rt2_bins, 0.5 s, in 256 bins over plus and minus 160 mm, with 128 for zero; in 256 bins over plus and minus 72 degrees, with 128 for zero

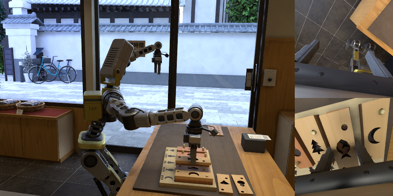R 366 -641 933, 0 1 -100, -31 -95 -1, 51. L 432 376 1220, 0 0 -100, 0 -100 0, 110. Base. Camera -35 -1646 1403, 19 96 -19, 98 -19 2

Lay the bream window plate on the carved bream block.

0 129 127 124 128 127 127 160 128 128 128 128 128 128 0 128 128 128
